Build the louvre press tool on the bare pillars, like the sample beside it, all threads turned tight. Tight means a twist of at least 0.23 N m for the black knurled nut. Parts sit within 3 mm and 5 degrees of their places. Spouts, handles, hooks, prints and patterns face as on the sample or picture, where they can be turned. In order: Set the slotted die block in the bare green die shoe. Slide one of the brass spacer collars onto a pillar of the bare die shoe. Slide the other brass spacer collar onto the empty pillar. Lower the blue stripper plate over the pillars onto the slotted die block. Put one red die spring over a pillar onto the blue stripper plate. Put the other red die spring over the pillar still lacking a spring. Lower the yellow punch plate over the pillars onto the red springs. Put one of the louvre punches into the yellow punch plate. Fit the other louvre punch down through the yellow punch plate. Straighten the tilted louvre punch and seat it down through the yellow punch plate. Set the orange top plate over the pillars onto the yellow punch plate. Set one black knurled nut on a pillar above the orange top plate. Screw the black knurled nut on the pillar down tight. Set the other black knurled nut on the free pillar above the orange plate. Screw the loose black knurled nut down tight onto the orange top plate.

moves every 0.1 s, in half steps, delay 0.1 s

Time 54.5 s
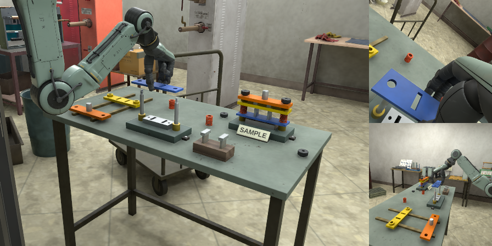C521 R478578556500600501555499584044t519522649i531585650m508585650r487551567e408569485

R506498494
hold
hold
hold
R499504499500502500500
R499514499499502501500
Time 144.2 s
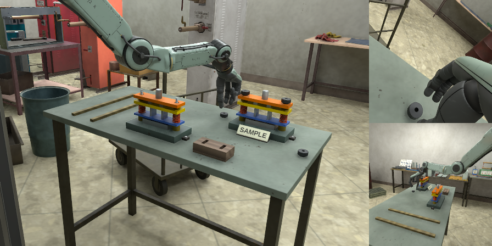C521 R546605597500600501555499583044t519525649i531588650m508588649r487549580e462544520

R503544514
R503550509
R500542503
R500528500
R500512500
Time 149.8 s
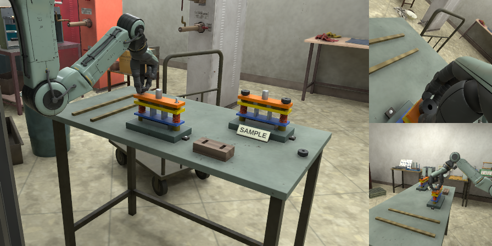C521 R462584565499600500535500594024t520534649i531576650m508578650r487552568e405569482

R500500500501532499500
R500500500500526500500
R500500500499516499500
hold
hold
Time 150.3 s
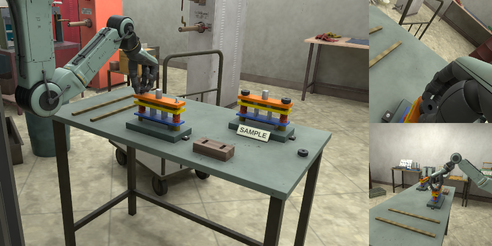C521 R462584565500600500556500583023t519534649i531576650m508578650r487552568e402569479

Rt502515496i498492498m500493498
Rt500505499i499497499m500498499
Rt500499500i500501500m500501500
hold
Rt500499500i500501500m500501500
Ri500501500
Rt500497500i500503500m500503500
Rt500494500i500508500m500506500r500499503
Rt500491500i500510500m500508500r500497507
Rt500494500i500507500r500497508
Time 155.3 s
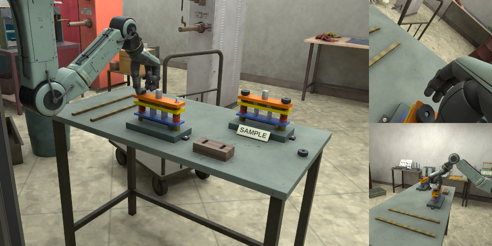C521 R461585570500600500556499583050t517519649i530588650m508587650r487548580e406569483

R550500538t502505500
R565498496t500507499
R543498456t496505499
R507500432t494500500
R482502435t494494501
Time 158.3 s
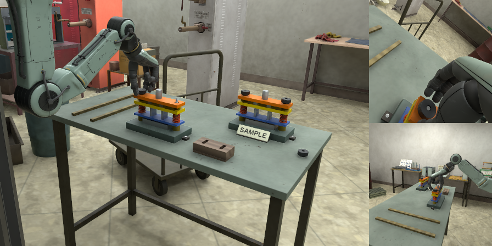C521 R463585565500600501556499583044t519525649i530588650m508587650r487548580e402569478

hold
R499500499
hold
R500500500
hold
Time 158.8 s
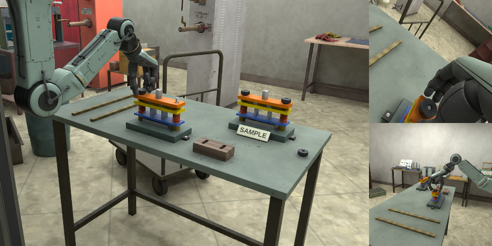C521 R462586565500600500556500583044t520525648i530588650m508587650r487548580e402569478

R503498506
R510496513
R504496521
R489498529
R488500514
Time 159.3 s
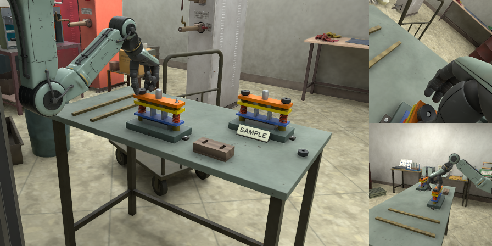C521 R463585568500600500556500583047t519521649i530588650m508587650r487548580e404569481

R499500482t501505500
R505500468
R505502479
R502504493t499500500
hold
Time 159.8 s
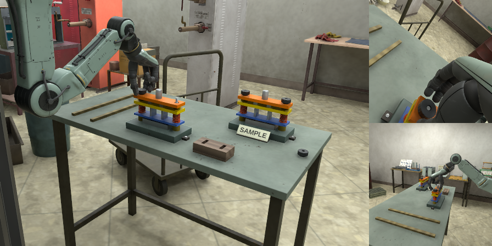C521 R463585565500600501556499583043t520525649i530588650m508587650r487548580e402569479

hold
Rt500499500
hold
hold
R500500500500472500500
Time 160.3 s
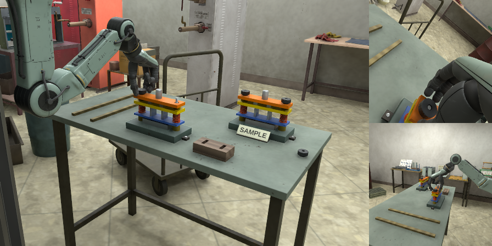C521 R462586565500600500556500583044t519525649i530588650m508587650r487548580e402569478

R499500501500444500500
R501498501500434500500
R503500500500428500500
R503500500500422500500
R500500500499416501500
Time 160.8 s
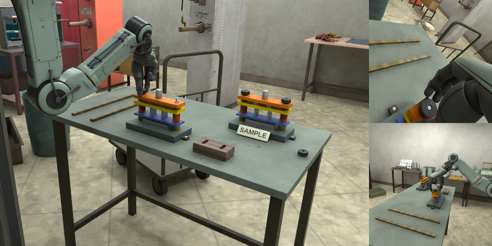C521 R462586565501600500503500600044t519524649i530588650m508587650r487548580e407569484

R500500500499408501500
R503500500499426501500
R503500500500464503500
hold
R499500499500500500500
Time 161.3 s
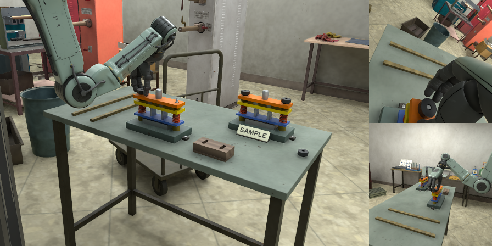C521 R463586565500600500446500584044t520525649i530588650m508587650r487548580e422567495

hold
Rt500504500i500495500m501496500
Rt500505500i500494500m501495500
Rt500505500i500494500m500495500
Rt500505500i500494500m500494500
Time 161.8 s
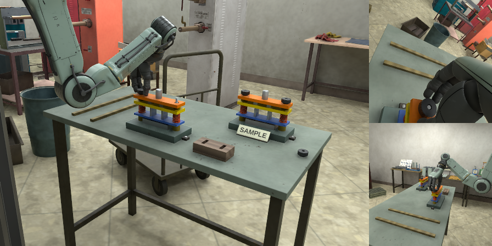C521 R463586565500600500447500585035t520528649i530582650m508583650r487548580e422567495

Rt500504500i500494500m500495500
Rt500504500i500494500m500494500
R500500500t500505500i500499500m500494500
Rt500502500m500499500
Rt501515496i499490497m499493497r500500498
Rt502527491i498483495m499488494r500500496
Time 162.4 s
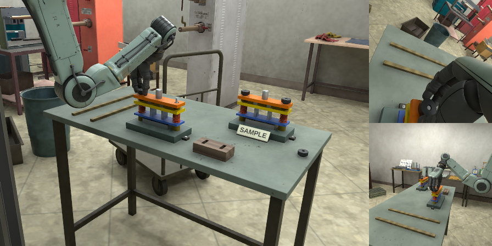C521 R462586565500600500447500585026t520533649i531578651m508577650r487548579e422567495

R500500500500518500500t503530489i498482494m499486493
R500500500500552500500t503529490i497482494m500486494r500500496
R499500501500574500500i497482494r500500497
R499500501500580500500t503531489i497481494m500486495r500500497
R500500500500578500500t505536486i497479493m499484493r500501497
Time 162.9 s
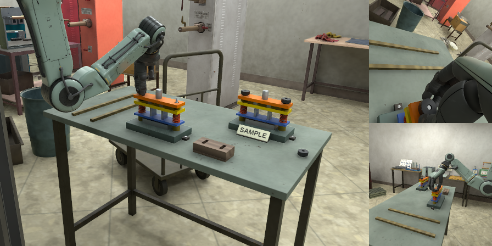C521 R462586565500600500486500599023t519534648i531576650m508575649r487548574e415569490

R500500500500574497500t506540484i496478492m499482492r500501497
R500500500500572497500t507541483i495478492r500501497
R500500500501568499500m499482492r500501497
R500500500500564500500t509541482
R500500500500564500500t509536486i497480493m499484493r500501498
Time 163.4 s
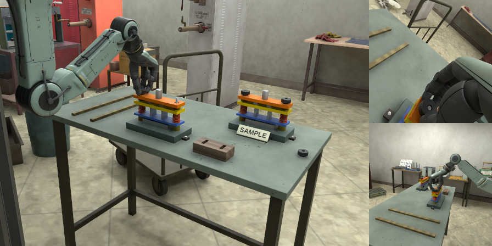C521 R462586565500600500552500585022t516534648i531576650m507575649r487550569e402569479

R501500499499564499500t509533487i497481493m500485493r500501498
R501500499499566499500t511537485i497480492m500483492r500502499
R501500499500568500500t513541482i496478491m500481491
R501500499500566500500
R500498500497542500500t516540483i495479492m499480491
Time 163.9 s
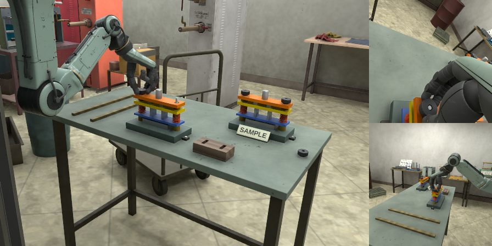C521 R462586565500600501592499539020t512535647i533574650m508576650r487552568e404569479

R500498500t518540483
R500498500500502500500
Rt518541483
hold
R500498503499508501500t517541482i495477491
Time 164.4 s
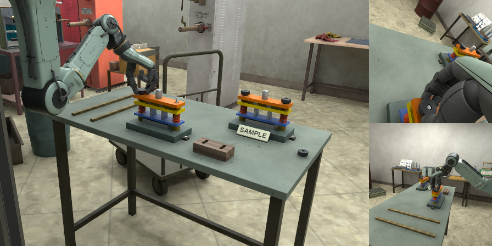C521 R462586565501600500596499527021t515535648i532575650m509575649r487552568e405569482

R500500503499536501500
R501500501500560500500
R500498503500546500500
Rt519542482
hold
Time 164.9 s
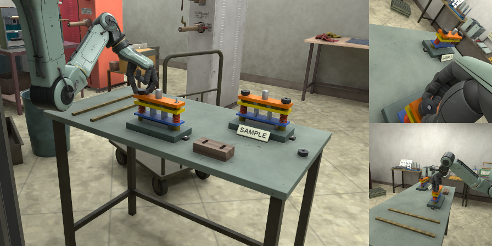C521 R462586565500600500600500497021t513535648i531575650m509576650r487552568e408569489

hold
R500500503500522500500
R500500503500538500500
R500498503499528501500t520542481
R500498503499512501500
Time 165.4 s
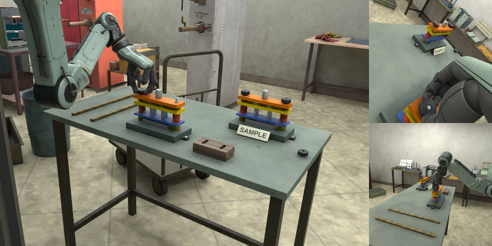C521 R462586565500600500598500482021t513535648i531575650m509576650r487552568e409569493

hold
Rt522542481
Rt516532488i497482493m498485493
Rt506511497i499494498m499495498
Rt499500500i500501500m501500500
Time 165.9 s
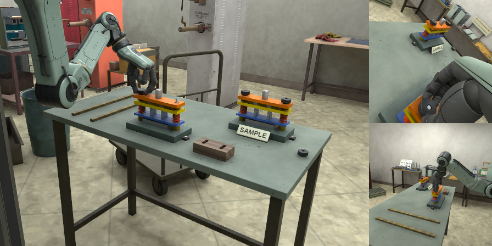C521 R462586565500600500598500480022t514535648i531575650m508576650r487552568e409569494

Rt500499500m501501500
Ri500501500
Rt501500500i500501500m500501500
Rt501498500i500503500m500502500
Rt503494500i499506500m500506500r500498503
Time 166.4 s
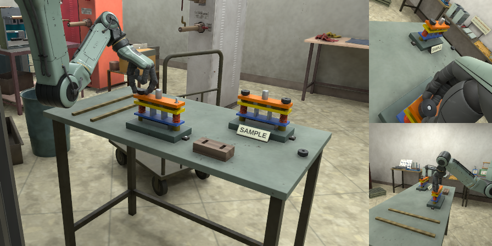C521 R462586565500600500598500479028t513532648i531578650m509579650r487552568e409569495

Rt506491500i500509500m499510499r500497507
Ri500508499m499509499r500497508
Rt504497501i500505500m499505500r500498507
Ri500502500r500499505
Rm500499500r500500504
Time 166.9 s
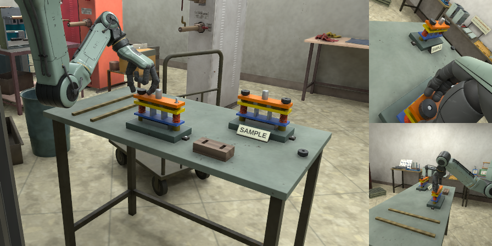C521 R462586565500600500598500478046t519523649i531588650m508589650r487548577e409569495

R501490499m500499500
R501486499501500499500
hold
R500498500
hold
hold
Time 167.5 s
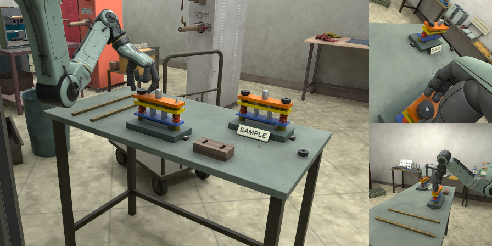C521 R463584565500600500598500478045t519524649i531588650m508588650r487548580e409569495

R500498500500488500500
R500494500500476500500
R499488499500470500500
R503482497500468500500
R514472495500474500500
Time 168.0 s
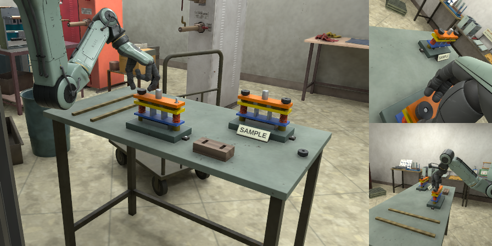C521 R463581565500600500600500500045t519524649i531588650m508588650r487548580e408569491

R529464489500482500500
R557466479500490500500
R584476466500496500500
R596484461500498500500
R600490460
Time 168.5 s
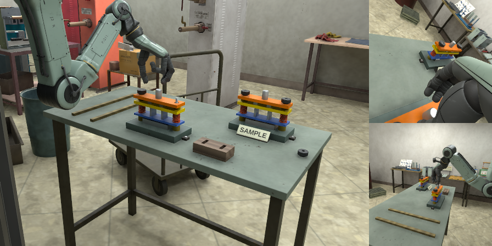C521 R478574559500600500600500510045t519524649i531588650m508588650r487548580e411569493

R600496460500498497500
R598500461500498497500
R597502460
R600504460500498497500
R600506460
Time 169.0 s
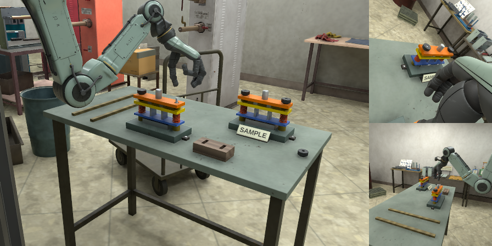C521 R505573548500600500599500512045t519524649i531588650m508588650r487548580e421567496

R598506461500498500500
R598506461
R598508461500500497500
R598510461500498497500
R598510461
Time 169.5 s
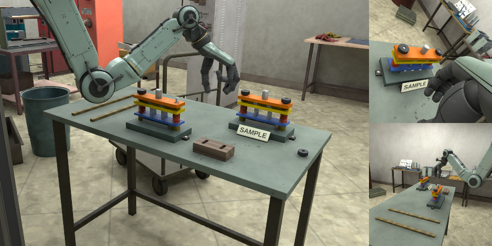C521 R533575537499600500599501514045t519524649i531588650m508588650r487549580e436564498

R598512461
R598512461500498497500
R598512461
R598514461
R598516461500498497500
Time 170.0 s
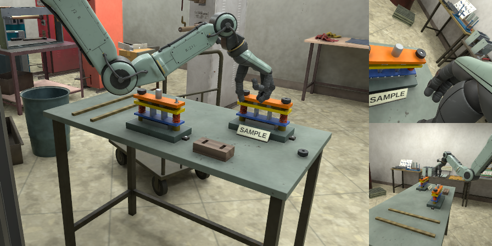C521 R560578525499600500599501517045t519524649i531588650m508588650r487549580e454556496

R597516462
R596516464500498500500
R593518464
R584518469500498497500
R571518473
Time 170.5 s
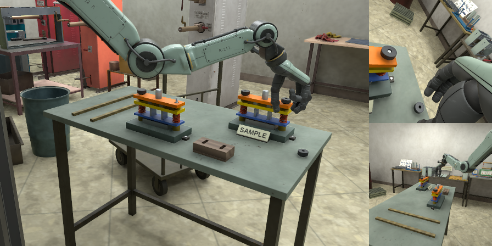C521 R587583514498600500598502519045t519524649i531588650m508588650r487549580e473543493

R561518477
R547518483500500497500
R531516492
R514510497
hold
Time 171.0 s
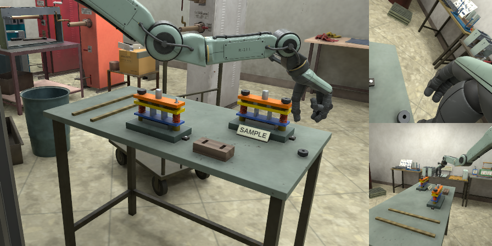C521 R600587509500600500598500520045t519524649i531588650m508588650r487549580e486530490

hold
hold
hold
R500504500
R499514501e500512500
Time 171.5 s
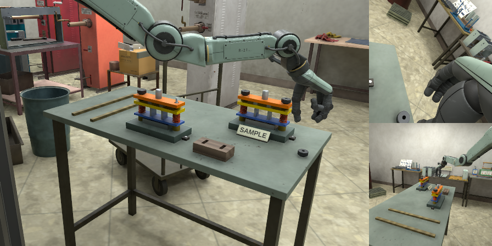C521 R600587509500600500598500520045t519524649i531588650m508588650r487549580e486530490

R499530501e500528500
R500544500e500538500
R501548499e501540499
R500542500e500540500
R500538500e500538500
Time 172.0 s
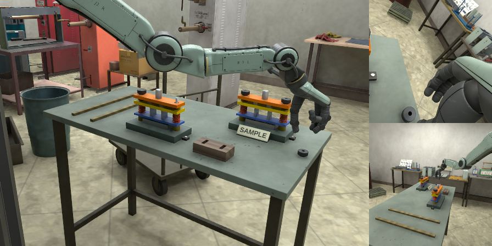C521 R600598509500600500598500520045t519524649i531588650m508588650r487549580e486537491

R500536500e500538500
R500530500e500540500
Re500528500
hold
hold
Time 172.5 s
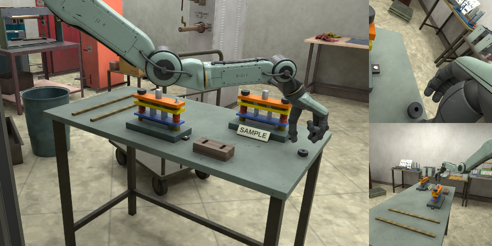C521 R601605509500600500598500520045t519524649i531588650m508588650r487549580e486547491

hold
hold
R507516507
R511532512
R511544509
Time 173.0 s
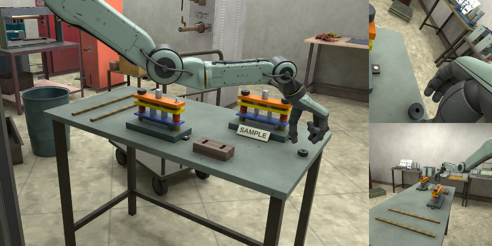C521 R602608511500600500598500520045t519524649i531588650m508588650r487549580e488545491

R508550506
R503544503
R500528500
R500514500
hold
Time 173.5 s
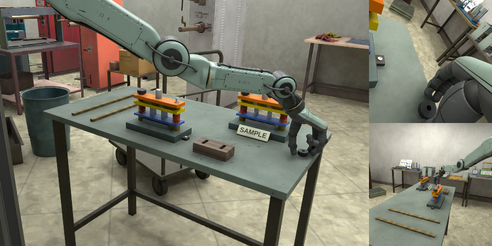C521 R603618511500600500598500520045t519524649i531588650m508588650r487549580e491540492

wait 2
Rt500503500i500498500m500498500
Rt500506500i500494500m500495500
Rt500506500
Rt500506500i500494500m500495500
Rt500505500i500494500m500495500
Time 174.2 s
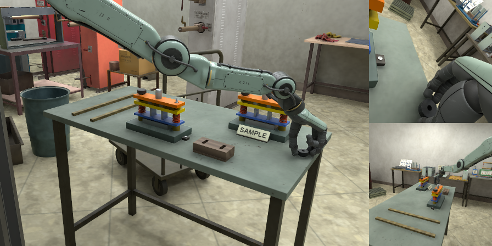C521 R603618511500600500598500520034t519530649i531583650m508583650r487549580e491540492

Rt500506500i500494500m500495500
Rt500506500i500494500m500495500
Rt500500499i500500499m500495500
Rt501508498i499495499m500497499r500500499
Rt502516495i499492497m500495497r500500496
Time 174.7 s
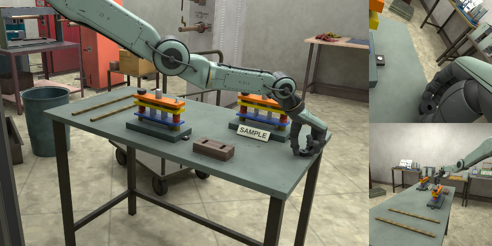C521 R603618511500600500598500520027t519532650i531578651m508578650r487549580e491540492

R500498500i499492498
R500492500r500500496
R500486500m500494498r500500497
R500484500t501514497r500500497
R500484500r500500497
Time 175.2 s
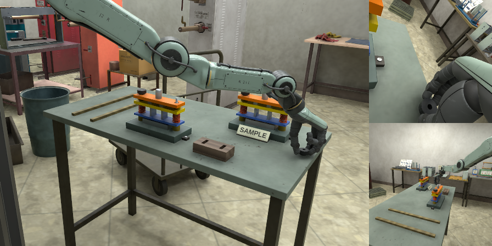C521 R603617511500600500598500520025t520534648i531578650m508578649r487549575e490541492

Rt501515496i499491498r500501497
Rt501517496i498490498m499493498r500501497
Rt502519494i498489497m499492497r500501497
R500498500t502520494r500501497
hold
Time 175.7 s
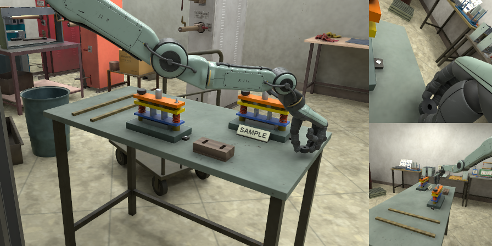C521 R603615511500600500598500520025t519534649i531578650m508578650r487550570e490542492

R499490501m500492497r500502498e500492500
R499474501e500476500
R500458500e500462500
R499450499e499460499
R499448499e499462499
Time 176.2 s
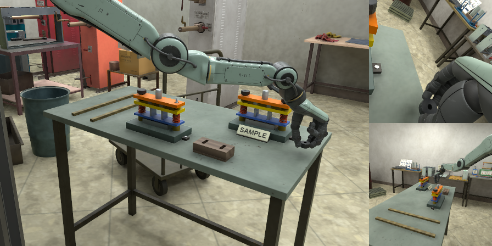C521 R603608511500600500598500520024t519535649i531578650m508578650r487552567e489535492

R500456500e500460500
R500460500e500460500
R500460500e500458500
R500470500e503454500
R500484500e503468500
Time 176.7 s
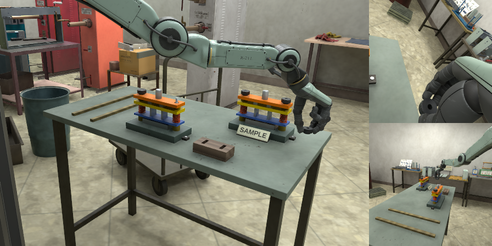C521 R603597511500600500598500520024t519535649i531578650m508578650r487552567e489526492

hold
hold
hold
hold
R489484503500494500500
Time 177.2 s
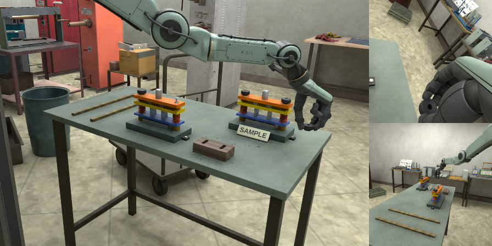C521 R603595511500600500598500520024t519535649i531578650m508578650r487552567e490522492

R477470508500488500500
R463470511500484500500
R450474515501480501500
R443478516501480501500
R435478518500476500500
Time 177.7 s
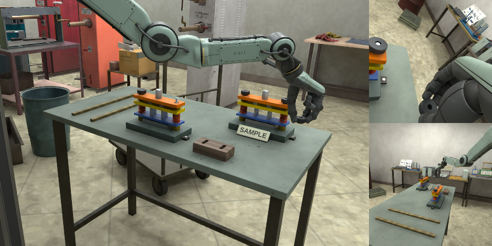C521 R595589514500600500595500531024t519535649i531578650m508578650r487552567e482532491

R420478524500472500500
R410480528500468503500
R403482529500466503500
R399484530500464503500
R399486530500464503500
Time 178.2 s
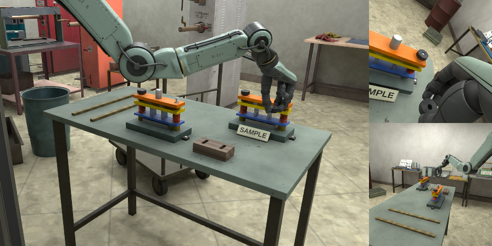C521 R572583520501600499583499556024t519535649i531578650m508578650r487552567e466547490

R399488530500464503500
R397490532501464504500
R397490532501464504500
R399492530500464503500
R399492530500466503500
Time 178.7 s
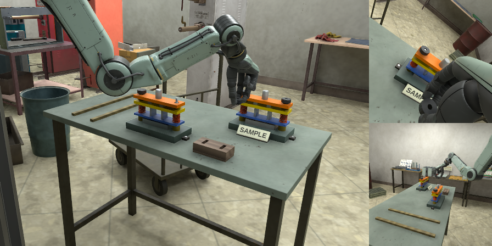C521 R541579529501600500557500582024t519535649i531578650m508578650r487552567e448557490

R396494530500466503500
R396496530500464503500
R397496532501464504500
R400496532501464504500
R403498529500466503500
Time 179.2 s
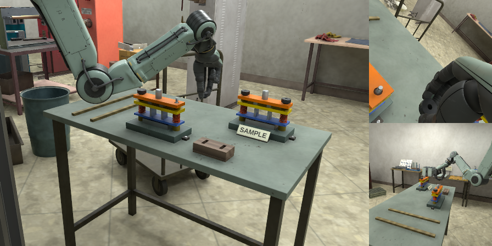C521 R515578537501600500530500595024t519535649i531578650m508578650r487552567e437562490

R417502524500472503500
R440506519500478503500
R466506511501486501500
R487502504
hold
